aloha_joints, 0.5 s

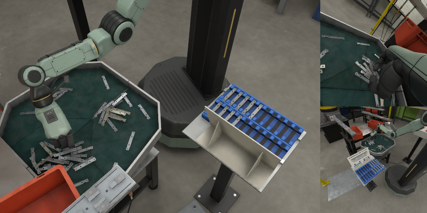R joints -15 42 55 37 -87 -75, 678 294 58, 0 1 -100, -3 100 1, 6, tips 22 38 129, 24 74 130, 8 52 89, -13 48 80. Torso joints 452. Base. Camera 620 923 1010, -26 -52 -81, -89 45 -1
[-0.265, 0.735, 0.952, 0.638, -1.519, -1.313, 0.05, 0.022, 0.038, 0.129, 0.024, 0.074, 0.130, 0.008, 0.052, 0.089, -0.013, 0.048, 0.080, 0.452, 0.000, 0.000, 0.000]

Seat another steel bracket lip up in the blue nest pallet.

[-0.276, 0.609, 1.026, 0.655, -1.465, -1.338, 0.05, 0.022, 0.038, 0.129, 0.024, 0.074, 0.130, 0.008, 0.052, 0.089, -0.013, 0.048, 0.080, 0.452, 0.000, 0.000, 0.000]
